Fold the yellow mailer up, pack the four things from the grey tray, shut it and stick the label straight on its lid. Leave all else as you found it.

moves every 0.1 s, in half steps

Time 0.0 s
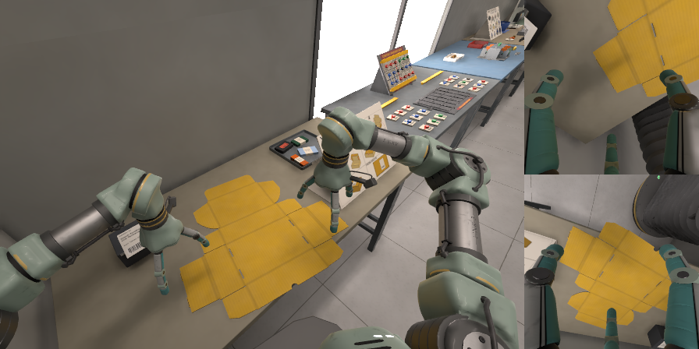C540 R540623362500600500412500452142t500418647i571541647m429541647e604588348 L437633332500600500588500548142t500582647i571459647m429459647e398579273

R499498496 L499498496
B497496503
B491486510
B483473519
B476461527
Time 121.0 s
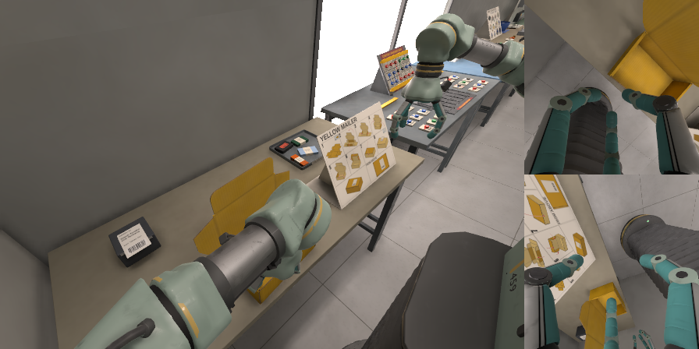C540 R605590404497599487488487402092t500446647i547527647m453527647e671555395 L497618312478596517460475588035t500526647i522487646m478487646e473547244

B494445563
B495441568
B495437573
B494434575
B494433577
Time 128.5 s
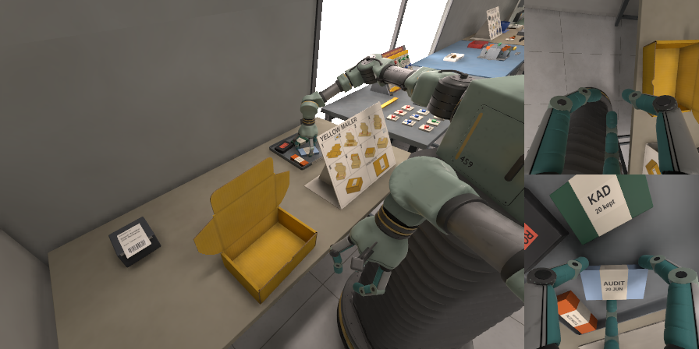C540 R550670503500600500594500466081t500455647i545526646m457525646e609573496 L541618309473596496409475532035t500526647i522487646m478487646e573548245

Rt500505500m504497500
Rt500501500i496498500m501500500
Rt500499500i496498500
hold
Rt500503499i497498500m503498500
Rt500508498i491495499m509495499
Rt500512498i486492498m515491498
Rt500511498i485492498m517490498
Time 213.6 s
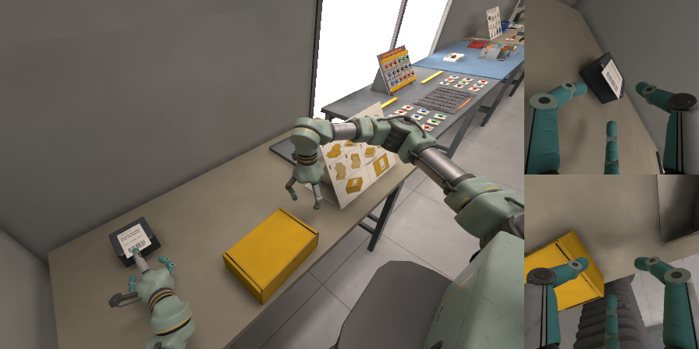C540 R532641388508600495598491482075t500454646i539523647m461523646e597591399 L406651339436521574486402516079t500548647i541476646m459476646e453621228

hold
L504496499
hold
L502498500t500499500i498501500m502501500
L500500502t500495500i494504500m507504500
L497500507i496503500m504502500
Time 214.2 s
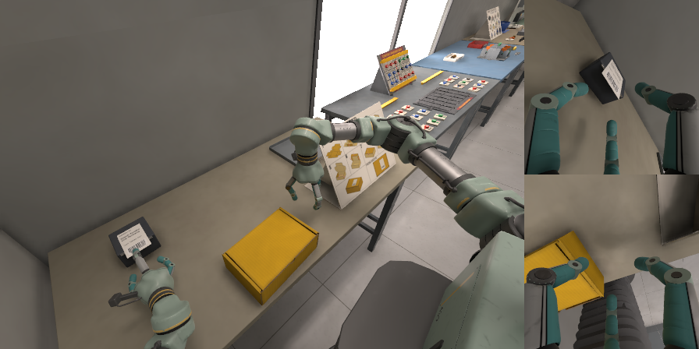C540 R532641388509600495598491482075t500454646i539523647m461523646e597591399 L406651339436521573486402516073t500545647i538478646m462478646e453621228

L496502511t500497500i497502500m503502500
L494500511t500499500
L494500511t500498500i497501500m503501500
L496500511t500494499i493504499m507504499
L496502511t500495500i496502500m504502500
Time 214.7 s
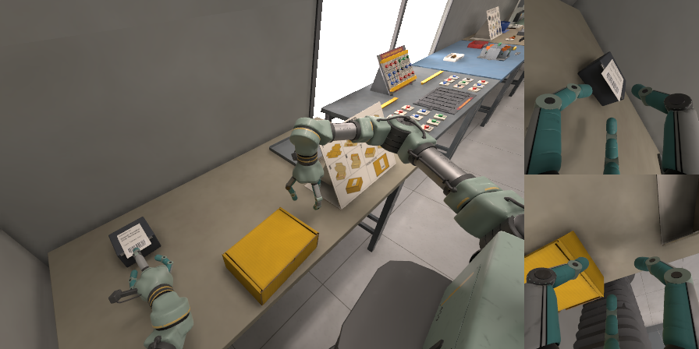C540 R532641388509600495598491482075t500454646i539523647m461523646e597591399 L405652342435521573486402516062t500540646i533481646m467481646e453621231

L496502511t500495500i496502500m504502500
L495502509t500496501i497502501m503501501
L493502509t500496500i496502500m504502500
L493502509500500502500t500495500i496502500m504502500
L496502511t500497499i497502499m503502499
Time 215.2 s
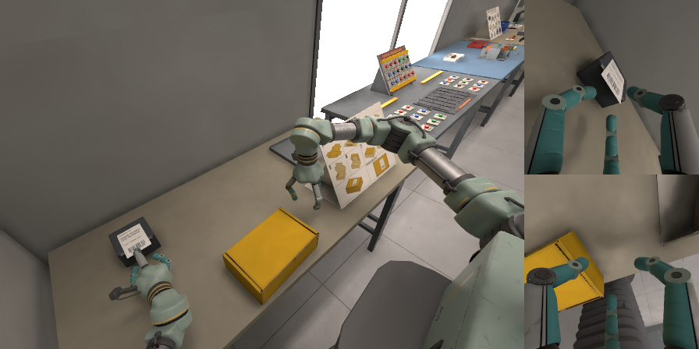C540 R532641388509600495598491482075t500454646i539523647m461523646e597591399 L403653344435521573486402516050t500533647i529483646m471483646e453622233

L496500511t500499500i499501500m501501500
L496500511t500495500i496502500m503502500
L496500511t500496501
L494500511t500496500i496502500m503502500
L494502511t500495500i496502500m504502500
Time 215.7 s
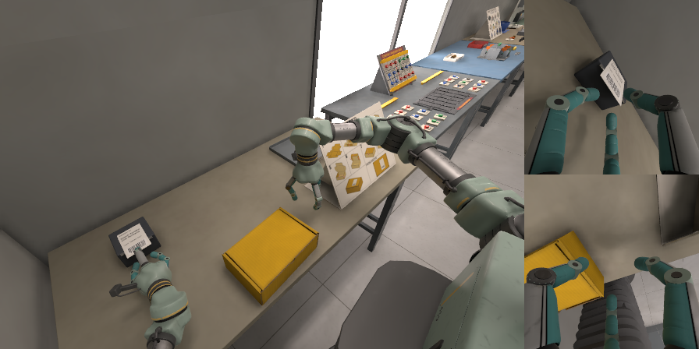C540 R532641388509600495598491482075t500454646i539523647m461523646e597591399 L402654346435521574487402516041t500528647i524485646m475485646e453623236

L494502511t500495500i497502501
L490502516t500495500i497502500m503502500
L484504523t500497500i496503500m503502500
L473506533i497502500m503502501
L471506535t500497499i496502499m503502499
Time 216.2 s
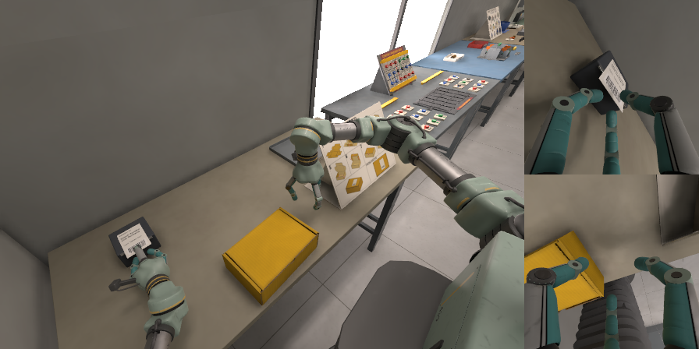C540 R532641388509600495598491482075t500454646i539523647m461523646e597591399 L398656351435521574487402516030t500522647i520489647m479488647e453624240

L478504526500498500500t500499500i499501500m501501500
Lm501501500
hold
Lt500495500i496502500m504502500
hold
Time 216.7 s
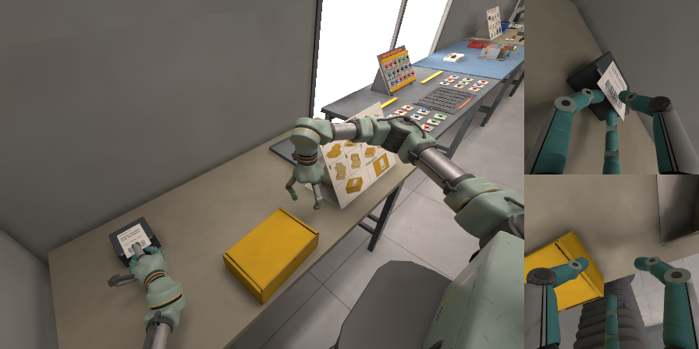C540 R532641388508600495598491482075t500454646i539523647m461523646e597591399 L396656353435521573486402516024t500519647i518490647m482490647e454625245

Lt500495500i496502500m504502500
Lt500495500i496502500m504502500
Lt500495500i496502500m504502500
Lt500495500i496503500m504502500
Lt500495500i496503500m504503500
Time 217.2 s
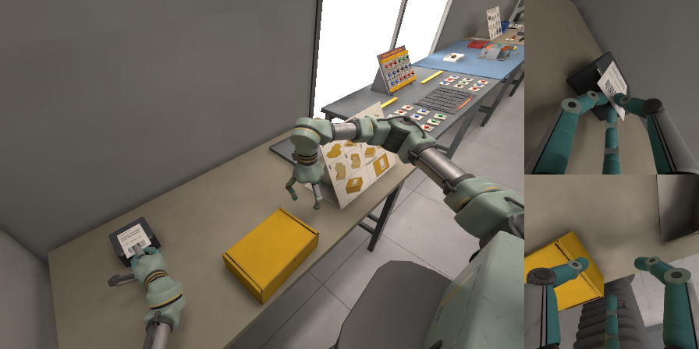C540 R532641388509600495598491482075t500454646i539523647m461523646e597591399 L396656354435521573486402516010t500512647i512493647m487493647e454625245

Lt500495500i496503500m504503500
Lt500495500i495502500m504503500
Lt500500499i495503500m505502500
Lt500501499i494503499m505503499
Li495504499m505503499
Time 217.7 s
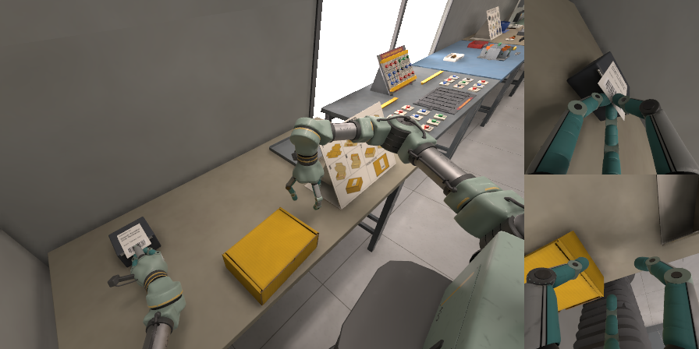C540 R532641388509600495598491482075t500454646i539523647m461523646e597591399 L396656353435521573486402516002t500511647i508496648m493496647e454625245

Lt500496499i496502497m503502498
Lt500492497i492504495m506504496
Lt500489495i488506492m510506493
Lt500490495
hold
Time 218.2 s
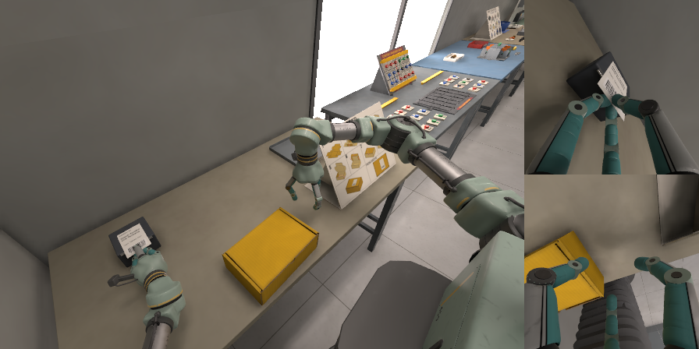C540 R532641388509600495598491482075t500454646i539523647m461523646e597591399 L396656353435521573487402516000t500509646i506496647m494496646e454625245

hold
hold
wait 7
L506492497
L511482490
L517468483
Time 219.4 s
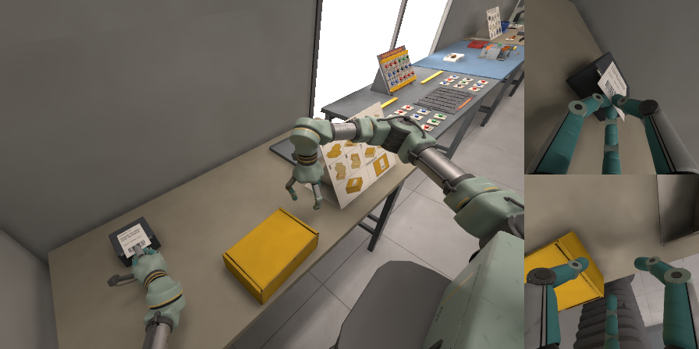C540 R532641388509600495598491482075t500454646i539523647m461523646e597591399 L396656353435521573486402516000t500509646i506496647m494496646e454624245

L523456478
L526442471
L522432474
L522426474
L522420476
